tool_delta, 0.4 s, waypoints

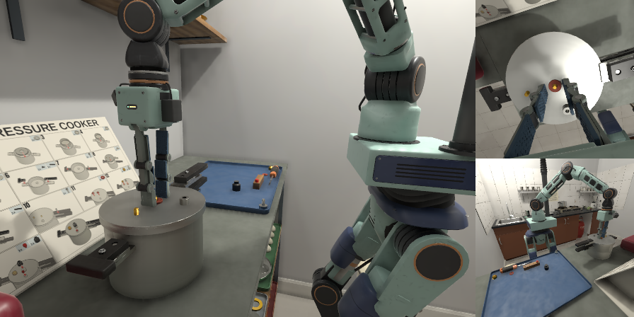R -148 166 433, 0 100 0, 27 0 96, 32. Base. Camera 1124, 0 23 97, 100 -2 0

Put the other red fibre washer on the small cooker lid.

R493554466500500499500
